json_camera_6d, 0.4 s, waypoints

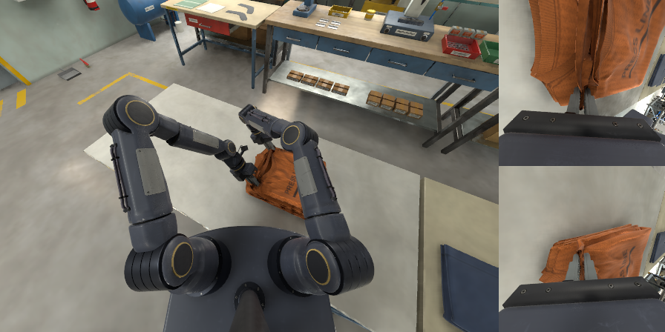R 115 -87 879, 54 64 55, 73 -3 -68, 8. L 26 79 776, 54 63 55, 73 -3 -69, 8. Base. Head 0 58. Camera 1580, 0 -53 -85
{"right": {"position": [0.115, -0.087, 0.879], "rotation": [0.422, -0.769, 0.480, 0.730, -0.027, -0.683], "gripper": 0.008}, "left": {"position": [0.026, 0.079, 0.776], "rotation": [0.419, -0.775, 0.473, 0.727, -0.026, -0.687], "gripper": 0.008}, "base": [0.000, 0.000, 0.000], "head": [0.001, 1.011]}

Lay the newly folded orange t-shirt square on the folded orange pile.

{"right": {"position": [0.117, -0.087, 0.881], "rotation": [0.417, -0.771, 0.480, 0.734, -0.025, -0.678], "gripper": 0.023}, "left": {"position": [0.025, 0.080, 0.777], "rotation": [0.419, -0.773, 0.477, 0.731, -0.024, -0.682], "gripper": 0.022}, "base": [0.000, 0.000, 0.000], "head": [-0.001, 1.011]}
